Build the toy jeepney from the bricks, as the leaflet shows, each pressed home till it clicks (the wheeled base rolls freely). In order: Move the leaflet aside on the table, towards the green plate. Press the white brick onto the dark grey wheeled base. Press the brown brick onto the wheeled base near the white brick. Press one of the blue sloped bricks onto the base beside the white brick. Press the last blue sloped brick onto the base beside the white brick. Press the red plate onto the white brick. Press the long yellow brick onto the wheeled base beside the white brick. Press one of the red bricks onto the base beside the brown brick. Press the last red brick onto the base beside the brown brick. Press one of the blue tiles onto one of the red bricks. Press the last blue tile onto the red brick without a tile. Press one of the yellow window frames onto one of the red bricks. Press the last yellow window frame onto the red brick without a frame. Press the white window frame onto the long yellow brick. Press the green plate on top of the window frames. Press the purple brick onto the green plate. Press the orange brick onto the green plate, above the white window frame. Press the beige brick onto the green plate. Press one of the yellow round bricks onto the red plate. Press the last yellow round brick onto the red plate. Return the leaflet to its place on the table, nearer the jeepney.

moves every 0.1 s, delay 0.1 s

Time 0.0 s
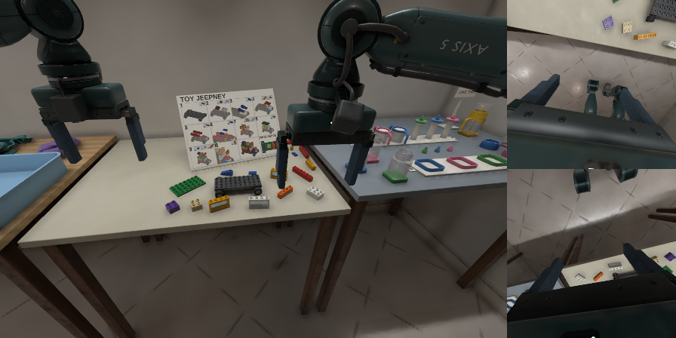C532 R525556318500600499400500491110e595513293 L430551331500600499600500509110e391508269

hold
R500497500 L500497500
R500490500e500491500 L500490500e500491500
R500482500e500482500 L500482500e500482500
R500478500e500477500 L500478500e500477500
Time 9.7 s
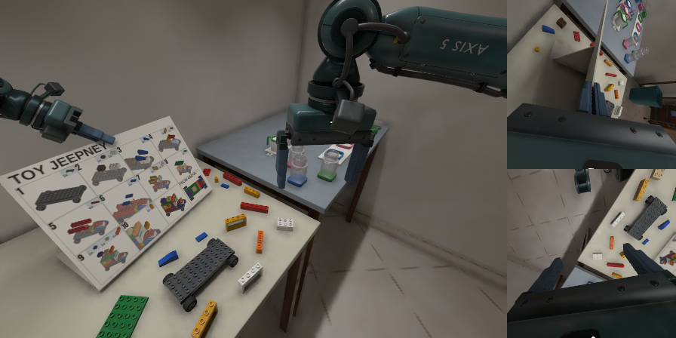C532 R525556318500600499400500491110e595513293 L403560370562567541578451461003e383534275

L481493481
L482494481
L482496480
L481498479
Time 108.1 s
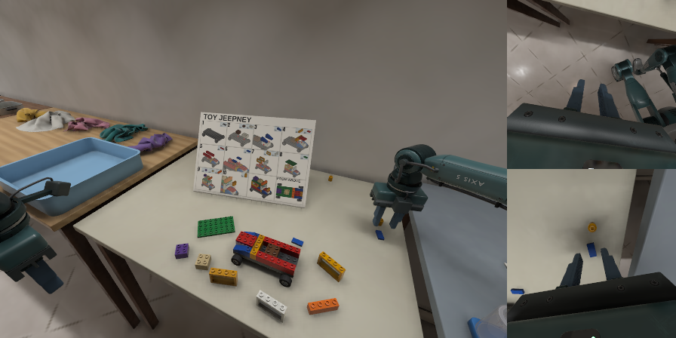C532 R593621351500600500598500478035e618551282 L411592295500600500589500455026e365541236

R500519501
R500509500
R500505500
hold
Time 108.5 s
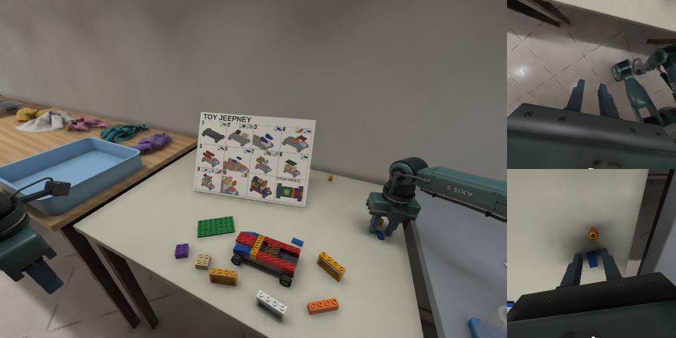C532 R592626351500600500598500478035e617553283 L411592295500600500589500455026e365541236

hold
R500500500500500500466
hold
hold
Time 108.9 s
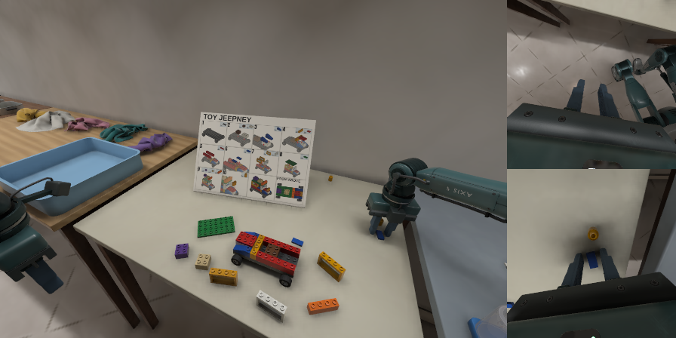C532 R592626351500600500598500478022e617553283 L411592295500600500589500455026e365541236

hold
hold
hold
hold
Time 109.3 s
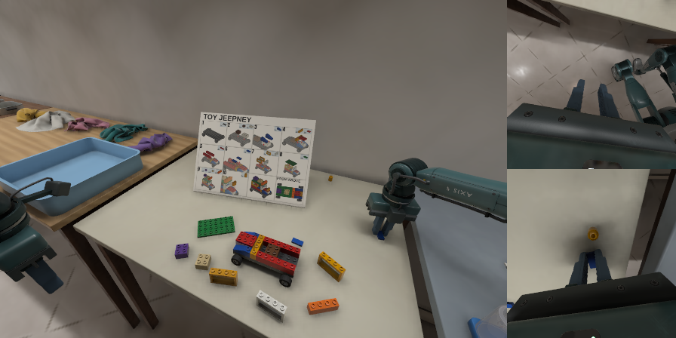C532 R592626351500600500598500478015e617553283 L411592295500600500589500455026e365541236

hold
R485487496500493500500
R470475491500485500500e501488500
R459475488500481500500
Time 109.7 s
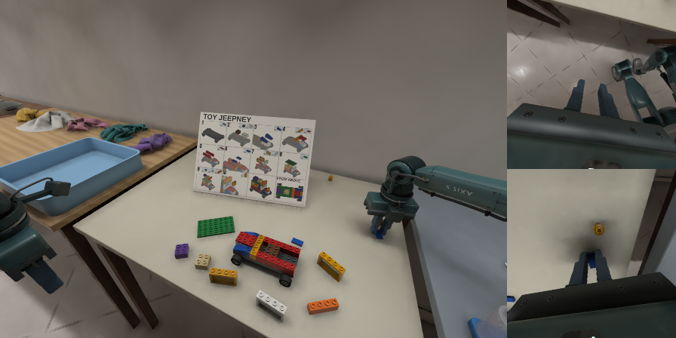C532 R586621350500600500599500489015e617551283 L411592295500600500589500455026e365541236

R454484486499480500500
R450488486499479500500
R449488486500478500500
R450489485500478500500
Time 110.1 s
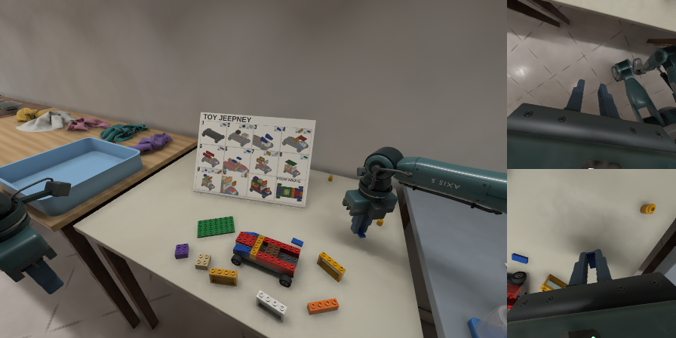C532 R566615343501600500598499520015e614549287 L411592295500600500589500455026e365541236

R450490485499479500500
R449490486499479500500e480494520
R449490486499479500500
R450491485500478500500
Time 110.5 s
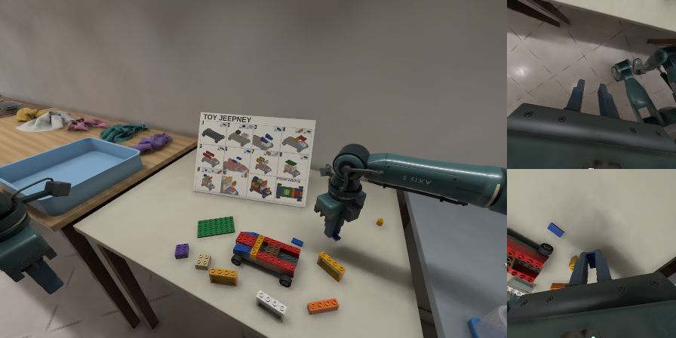C532 R545611337501600499587499549015e606548295 L411592295500600500589500455026e365541236

R450491485500478501500
R449491485499479500500
R449491486499479500500
R449492486500479500500
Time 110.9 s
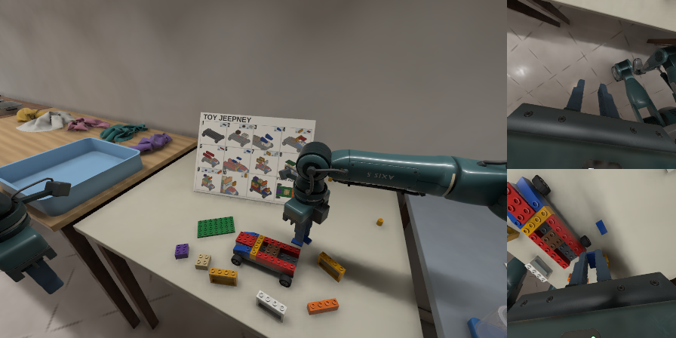C532 R523607330501600499567500574015e592547304 L411592295500600500589500455026e365541236

R451495485500479500500e462495517
R455503486500481500500
R462511489500484500500
R477510494500490500500
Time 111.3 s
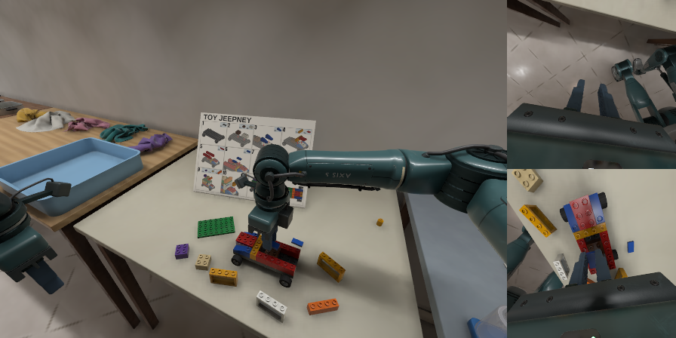C532 R504608325502600500544500590015e577547310 L411592295500600500589500455026e365541236

R492504498
hold
hold
hold
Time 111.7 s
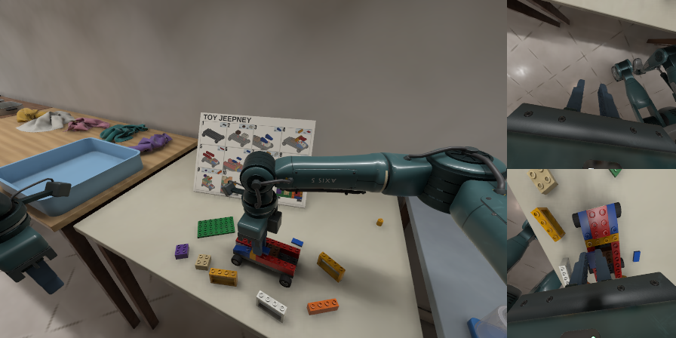C532 R502609324501600500541500591015e575547310 L411592295500600500589500455026e365541236

hold
R500506500500500501500
R500511500499500502500
R501510500
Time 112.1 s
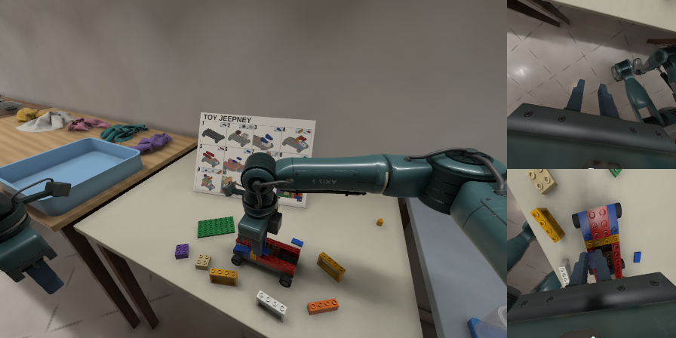C532 R502611324500600499541501591015e576549310 L411592295500600500589500455026e365541236

hold
R500501500
hold
hold
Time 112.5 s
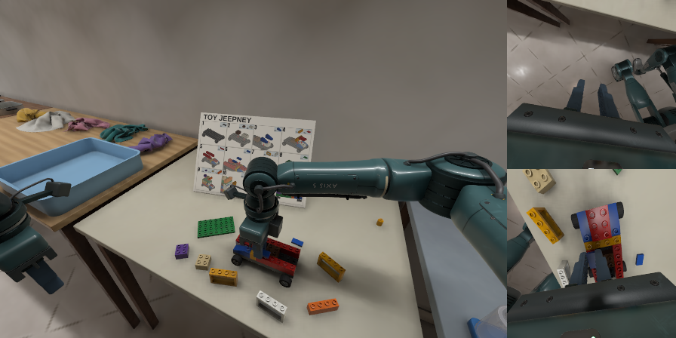C532 R502612324500600499541501591015e576549310 L411592295500600500589500455026e365541236

hold
R499501500
R500503500
R500505500
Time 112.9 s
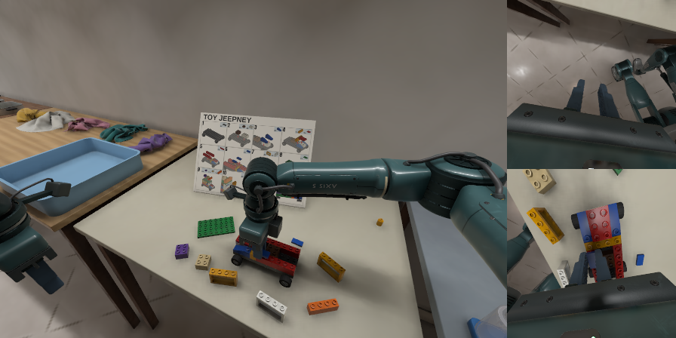C532 R502613324500600499541501591015e576550310 L411592295500600500589500455026e365541236

R500508500
R500512500
R501511500
R502510499
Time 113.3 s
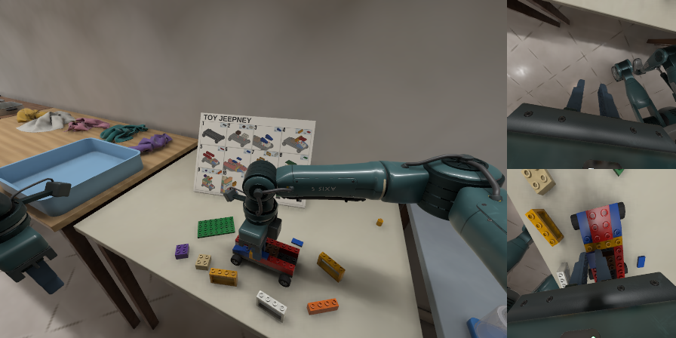C532 R502614325499600499541501591015e576551311 L411592296500600500589500455026e365541237

R502506499
R502502499
R502501499
R501501500
